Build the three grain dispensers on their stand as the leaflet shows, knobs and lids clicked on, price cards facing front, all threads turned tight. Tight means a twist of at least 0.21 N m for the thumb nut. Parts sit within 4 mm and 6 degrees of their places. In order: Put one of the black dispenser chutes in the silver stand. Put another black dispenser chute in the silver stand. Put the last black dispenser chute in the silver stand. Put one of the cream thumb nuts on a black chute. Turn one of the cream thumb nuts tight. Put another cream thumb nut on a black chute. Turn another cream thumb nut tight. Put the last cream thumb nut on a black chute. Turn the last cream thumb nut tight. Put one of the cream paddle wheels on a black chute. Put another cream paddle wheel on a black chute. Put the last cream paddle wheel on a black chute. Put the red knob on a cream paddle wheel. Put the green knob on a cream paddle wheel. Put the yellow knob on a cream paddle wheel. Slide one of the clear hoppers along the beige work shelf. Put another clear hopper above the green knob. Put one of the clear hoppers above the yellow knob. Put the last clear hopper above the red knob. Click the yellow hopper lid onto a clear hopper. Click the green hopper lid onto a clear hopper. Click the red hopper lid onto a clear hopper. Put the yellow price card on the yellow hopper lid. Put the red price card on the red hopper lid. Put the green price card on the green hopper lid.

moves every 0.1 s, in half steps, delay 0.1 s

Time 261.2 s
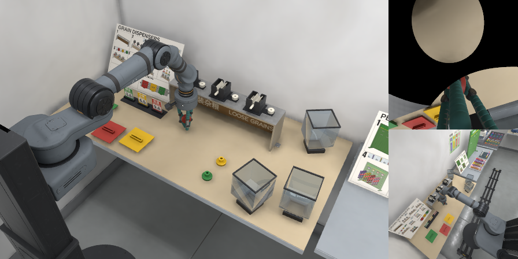C543 R491782559499600503596502471017e466665525

R500504502500500500500
hold
hold
hold
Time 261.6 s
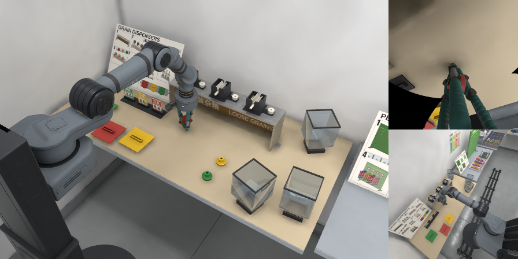C543 R491783559499600503596502472018e466666525

hold
hold
hold
hold
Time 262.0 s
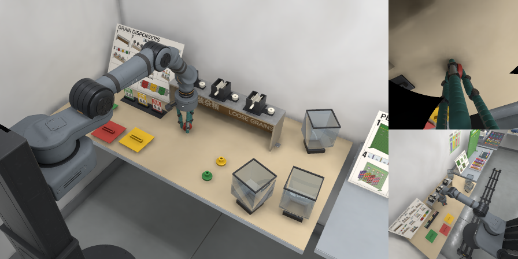C543 R491783559499600503596502472032e466666525

hold
hold
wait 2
R500500500500500500507
hold
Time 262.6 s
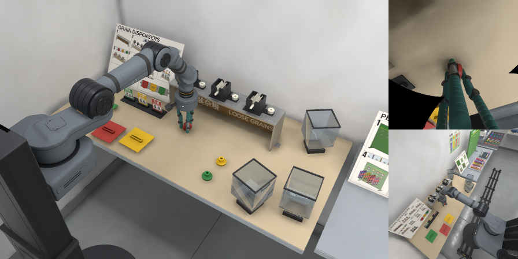C543 R491783559499600503596502472033e466666525

hold
hold
R500498500504498501500
R502494498510494501500
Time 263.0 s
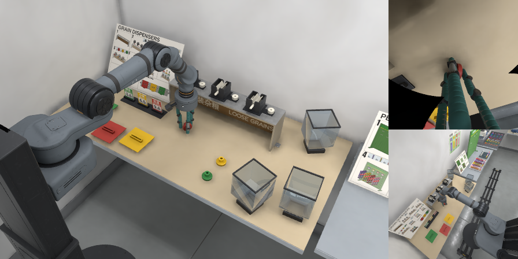C543 R491783559499600503596502472040e466666525

R502492498516492504500
R502490498518492505500
R502490498518492505500
R502490498518492505500
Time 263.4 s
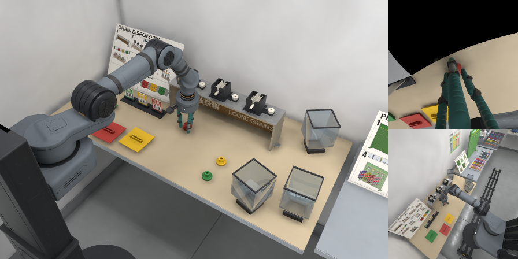C543 R491781558496599514597507478040e470662521

R502494498514494504500
R502496500
R500498502502500500500
hold
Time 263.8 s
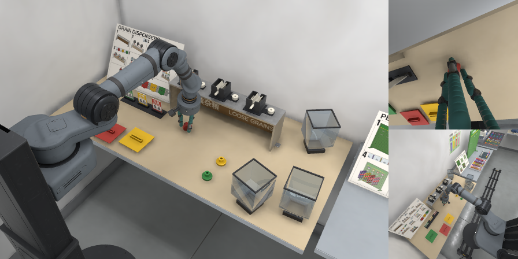C543 R492780558494598521598510482040e473660516

R500500500500500500460
R500500498
hold
hold
